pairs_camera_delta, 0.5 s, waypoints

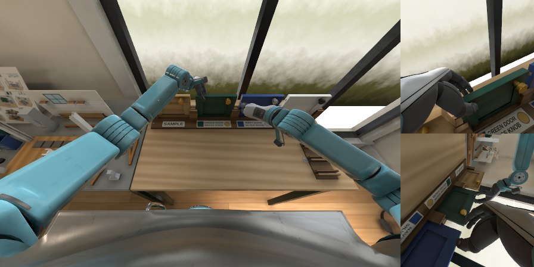R 229 -109 583, 30 -34 89, -94 -29 20, 34, tips 15 22 124, 23 72 126, 7 71 125. L 16 -190 673, 42 51 75, 0 83 -56, 26, tips 15 -26 125, 24 -67 125, 6 -67 125. Base. Head 0 56. Camera 631, 0 -56 -83

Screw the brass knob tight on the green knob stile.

R: position x=+72 y=+4 z=-44 rotation rx=-21.4 ry=-12.1 rz=+37.1 grip=-1 thumb thumb_x=+0 thumb_y=+0 thumb_z=+0 index index_x=+1 index_y=+1 index_z=+0 middle middle_x=+0 middle_y=+0 middle_z=+0 | L: position x=-85 y=+4 z=-53 rotation rx=+3.6 ry=-1.8 rz=+5.9 grip=-1 thumb thumb_x=+0 thumb_y=-1 thumb_z=+0 index index_x=-1 index_y=+0 index_z=+0 middle middle_x=+0 middle_y=-1 middle_z=+0
